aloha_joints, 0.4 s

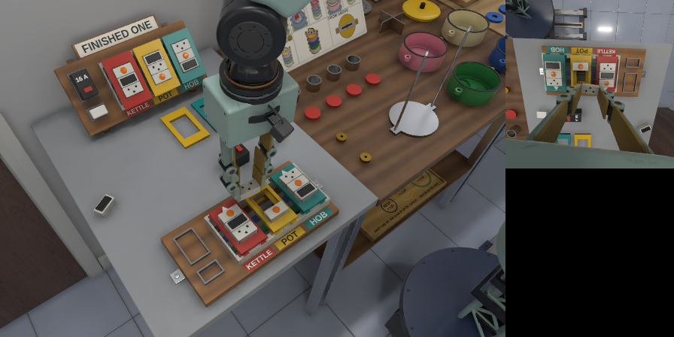R joints 42 39 113 0 26 55, 554 -480 115, 2 -2 -100, 99 -11 2, 42. Torso joints 146. Base. Camera 829 -112 747, -38 -48 -79, -80 61 1
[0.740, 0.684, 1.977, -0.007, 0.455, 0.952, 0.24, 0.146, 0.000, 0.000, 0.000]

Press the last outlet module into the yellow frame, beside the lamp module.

[0.732, 0.676, 2.055, -0.011, 0.410, 0.854, 0.19, 0.146, 0.000, 0.000, 0.000]
